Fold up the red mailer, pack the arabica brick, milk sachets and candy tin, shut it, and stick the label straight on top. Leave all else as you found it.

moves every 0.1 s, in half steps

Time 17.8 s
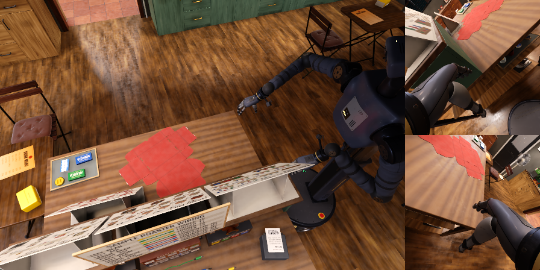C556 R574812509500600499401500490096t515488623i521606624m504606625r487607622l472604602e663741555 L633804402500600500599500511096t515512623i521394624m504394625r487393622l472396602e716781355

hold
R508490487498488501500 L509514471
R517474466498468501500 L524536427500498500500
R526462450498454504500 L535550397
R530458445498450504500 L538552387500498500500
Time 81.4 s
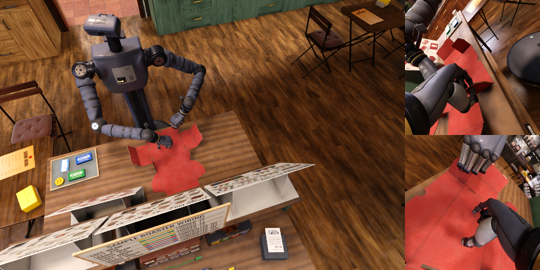C556 R436838459494600497592507539049t515502624i515590626m506543574r490541566l479539559e341788465 L453831494505599490592499539000t518464605i519449606m506456572r490460564l479461558e493784581

L504500492502500503500m500500497r500500497l501500497
L508498487504500502500t502483490i503515490m500500497r500500497
R500532500 L513496476504500502500m500500497l500500498
L515496470505500504500m500500497r500500497l500500498
L516498464507500503500m500500497l500500498
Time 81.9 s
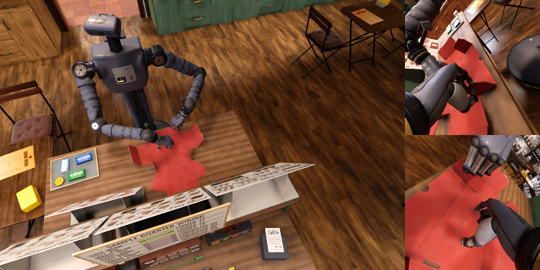C556 R436838459494600497592507539053t515502624i513596624m506543574r490541566l479539559e341788465 L454830490503600494592500539000t518463606i520449607m507456568r491460560l479461554e493786576

Ri500508499 L517500461506500501500
Ri502504500 L518502460505500504500m500500497r500499498l500499498
Ri503503500 L518508460505500504500
Ri503501500 L517514461507500503500m500500497
Ri504500500 L517520461507498503500i503515488m500499498r499499499l500499499
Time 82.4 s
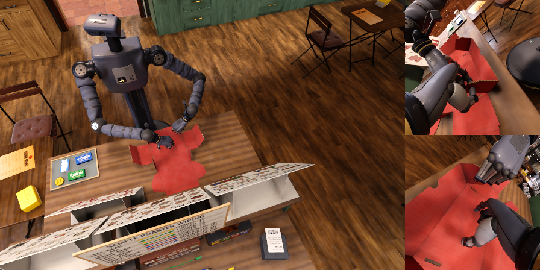C556 R436839459494600496592507538054t515502624i512598624m506543574r490541566l479539559e341788465 L457830482501600500592500538000t518463605i520449608m507456564r491460558l479460552e492789566

Ri504498501 L515526462507498503500
Ri505497501 L513530466507500503500t502484492m500499499r499499499l500499499
Ri505496501 L512534472507500503500
Ri505495501 L512536475504498502500
Ri505494502 L510540476504498502500r500498499
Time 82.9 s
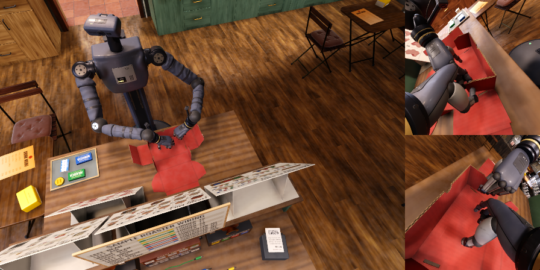C556 R436839459494600496592507538053t515502624i513597624m506543574r490541566l479539559e341788465 L460834475498600505592500539000t518463605i520449607m506455562r490459556l478459551e489791557

Ri505493502 L508540480
Ri505492502 L507538485503500500500
Ri505491502 L505534489
Ri505490502 L504528495502498499500
Ri505490502
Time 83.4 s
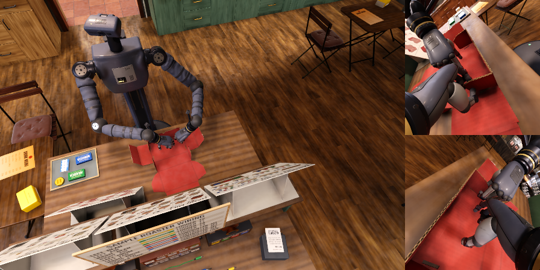C556 R437838459494600497592506538052t515502624i514596624m506543574r490541566l479539559e341788465 L461838472496600509592500539000t518464606i520449607m506455561r490457556l478459551e488793552

Ri505489503
Ri505488503
Ri505488502 L500516500t501489495i502510494m500500501
Ri504487502 L502508499t500498499i500502499
L503504498t500501500i500499500m500500501
Ri504486501 L502504496t500503500i500497500m501500500
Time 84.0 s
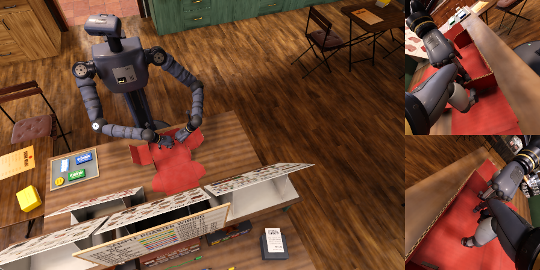C556 R437838459495600497592506538051t515502624i515594626m506543574r490541566l479539559e342788465 L461838472496600509592500539000t518464606i519449607m506455561r490457556l478459551e488793551

L507500493496500498500t500505501i500496500
L521486481493502497500t500507500i499491500m500500502r500501501l500501501
Ri504486501 L531476468493504497500t499508500i498487500m500501506r500501502l501502503
L534476461495504496500t499504500m500500507r500502506l501502505
Ri504485501 L532480455495504496500i499494501m500499507r500501504
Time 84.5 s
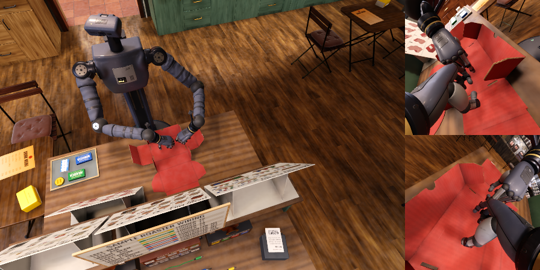C556 R438838459495600497592506538051t515502624i515593625m506543574r490541566l479539559e342788465 L466834466499600504593500537012t517473606i518435607m506456566r490459558l479460553e489791547

L530486445493502497500m500500506
L529492438493500497500m500501505r500502503l500500502
Ri504485501 L529496433493500497500m500501504r500502503
Ri504484501 L527498434493500497500r500501503l500500502
L523500439493500497500r500500502l500500502
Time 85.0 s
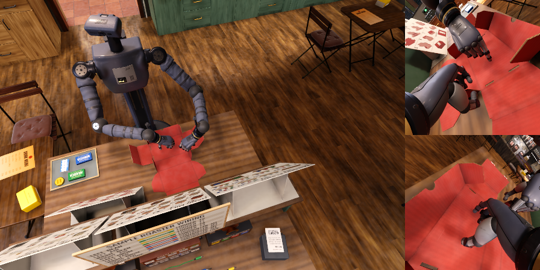C556 R438838459495600497592506538051t515502624i515593625m506543574r490541566l479539559e342788465 L473832452500600499593500536013t517473606i518434608m506456574r490461563l478461557e486787533

L519502450495500496500
L513502466496500498500r500499501l501500502
Ri504483501 L508500480r500499501
L503500490
L499502496499500498500
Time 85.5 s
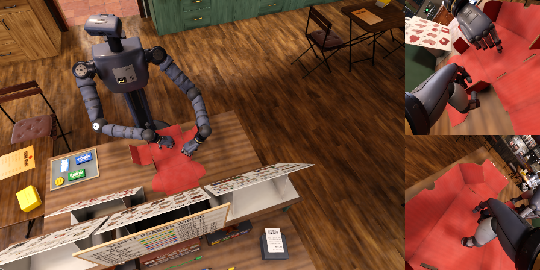C556 R438838459495600497592506538051t515502624i515592625m506543574r490541566l479539559e342788465 L477831442502600495593500536013t517473606i518434608m506456574r490460566l479461560e484785526

Ri504483502
L502502499
hold
Ri504482501
L499502498
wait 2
Ri505482500
hold
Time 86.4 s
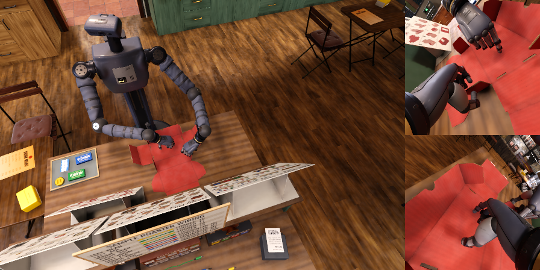C556 R438838459495600497592506538050t515502624i515592626m506543574r490541566l479539559e342788465 L477832442502600495593500536013t517473606i518434608m506456574r490460566l479461560e484785526

Lt500498500i500503500
Lt500495500i500505500
Li500505500
Li501505500
Li501505500
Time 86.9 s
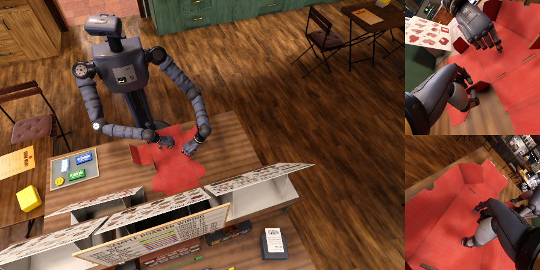C556 R438838459495600497592506538050t515502624i515592625m506543574r490541566l479539559e342788465 L477832442502600495593500536006t517468606i518439608m506456574r490460566l479461560e484785526

Lt501499500i501505500
Ri504482500 Lt500498500i500505500
Lt500497500i500505500
Lt500496500i501505499
Ri504482501 Lt500496500i501505499
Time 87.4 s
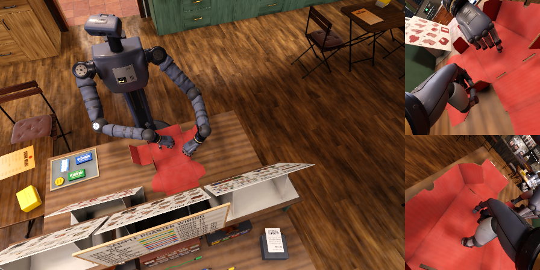C556 R438838459495600497592506538050t515502624i515591625m506543574r490541566l479539559e342788465 L477832442502600495593500536000t517465606i519446608m506456574r490460566l479461560e484785526

Lt500500499i500501499
Lt501496497i501505497m500500498r500500499l500500499
Lt502489493i502510493m500500497r500500497l500500497
Ri503482501 Lt502484490i503514490
Lm500500497r500500497l501500497
L498498504497500500500t502483491i503515490m500500497r500500497l501499497
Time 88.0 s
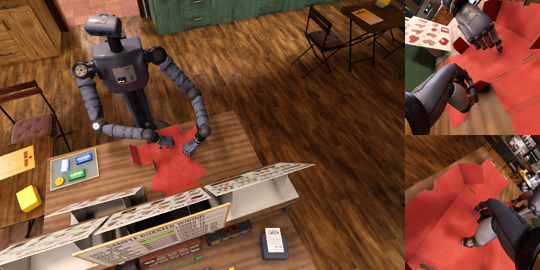C556 R438838459495600497592506538050t515502624i515591625m506543574r490541566l479539559e342788465 L477832442502600495593500536000t518463605i519449607m506456571r490460562l479461556e484785526

L494496512496500498500m500500497
L489496520493498497500m500500497r500500497l500500498
L490498527493498497500t502484490i503516489m500500497r500500497l500500498
Ri503483501 L488498531493500497500
L487500534492500496500i503516488m500500497r500499498l500499498
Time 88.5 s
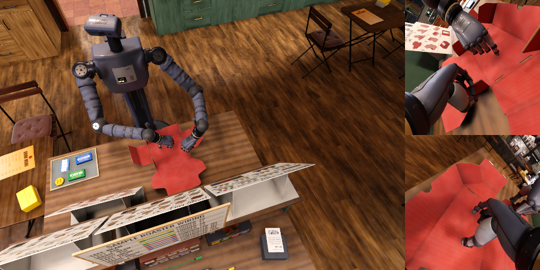C556 R438838460495600497592506539049t515502624i517588626m506543574r490541566l479539559e342788465 L474829447505599487593500536000t517463606i519449608m506455567r490460558l479460553e486788535

Ri501485501 L485504535492500496500
Ri501486500 L484508536492500496500m500500497r499499499
Ri500487500 L484516536493500497500
L484522536493502497500r500499499l500499499
Ri500488500 L484530536493502497500
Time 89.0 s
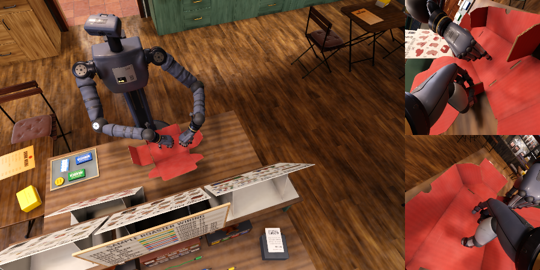C556 R437838460494600497592506539049t515502624i517588626m506543574r490541566l479539559e342788465 L470829455509597477593500536000t515464606i520450608m507454562r490459557l478459552e489791547

Ri500489500 L483536534493500497500
Ri500489500 L486542532495500496500i503514489r499499499
Ri500489500 L487546526496502498500
Ri500490501 L489552523497502500500
L489556520498500501500
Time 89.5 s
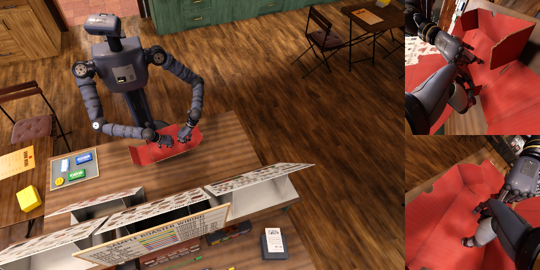C556 R437838461494600497592507539049t515502624i514589626m506543574r490541566l479539559e342788465 L468832462513593467593499536000t511466607i520452607m507455559r490458556l478458551e489792559

Ri501490501 L492558516500500500500
Ri502490501 L494558509501502502500
Ri502490501 L498554501t509480487m499500504r500499500
Ri503491501
hold
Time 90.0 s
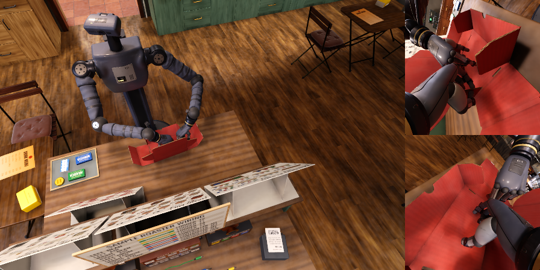C556 R437838461494600496592507539049t515502624i514590626m506543574r490541566l479539559e342788465 L466835465516591463593499536000t510467608i520453606m508455558r490457556l478458551e488793565

hold
L504532492509498506500t506487493i501507495m499500502
Ri503492500 L504520492t501498499i500501499m500500501
L504510492510496507500t500501500i500499500
L504500492510496507500t500503500i499498501
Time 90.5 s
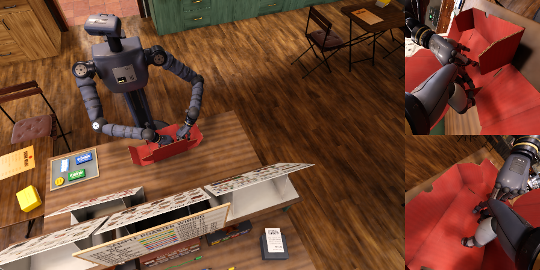C556 R437838460494600497592507539050t515502624i516590625m506543574r490541566l479539559e342788465 L466834464516592465592499539000t509468608i520453606m508454558r490457556l478458551e488793565

L508494487520498511500t500505501i499496501
Ri501492501 L512490479530500515500t502506499i499491501m500501502r500501501l500501501
Ri500492501 L515488472536500516500t504509499i498484501m499503506r500500504l500500503
L514488471536500516500t506505498m499502510r500501505l500501503
Ri500492502 L515488470536500516500t506499499m499501508r500501503l501503504
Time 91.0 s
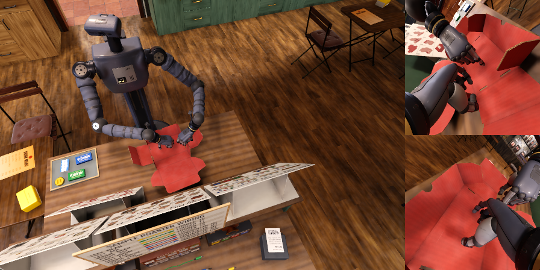C556 R437838460494600497592507539050t515502624i516591625m506543574r490541566l479539559e342788465 L469831460504600492592500539015t514477607i518437608m507458566r490458560l478459554e489791550

L515490465536500516500t504494499m499500506r500503504l501502505
Ri499493501 L515494462532500514500m499499506r500501504l500500503
L513498466527500510500t501497500r500501505l500499503
L511500477519500506500m500499504r500500502l500500502
L507500485511500505500r500500502
